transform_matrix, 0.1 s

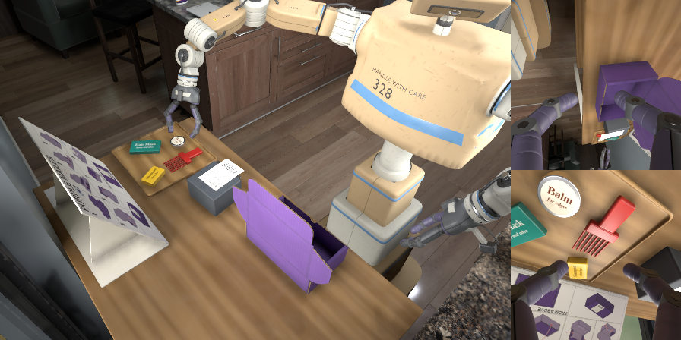R 544 -466 104, 41 23 -88, -49 87 0, 60, tips 0 -39 146, 0 38 147. L 385 252 176, 23 -45 -86, 97 14 19, 40, tips 0 28 146, 0 -28 147. Base. Camera 941 376 830, -46 -54 -71, -77 64 1
right matrix: -0.769 -0.491 0.410 0.544 -0.434 0.871 0.230 -0.466 -0.470 -0.001 -0.883 0.104; gripper: 0.060; thumb: 0.000 -0.039 0.146; index: 0.000 0.038 0.147
left matrix: -0.033 0.972 0.231 0.385 0.881 0.137 -0.452 0.252 -0.471 0.189 -0.862 0.176; gripper: 0.040; thumb: 0.000 0.028 0.146; index: 0.000 -0.028 0.147
base: 0.000 0.000 0.000

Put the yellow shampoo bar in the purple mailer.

right matrix: -0.769 -0.492 0.408 0.544 -0.434 0.871 0.231 -0.466 -0.469 0.000 -0.883 0.103; gripper: 0.061
left matrix: -0.033 0.972 0.231 0.386 0.882 0.137 -0.452 0.252 -0.471 0.189 -0.862 0.175; thumb: 0.000 0.029 0.146
base: 0.018 0.002 0.002
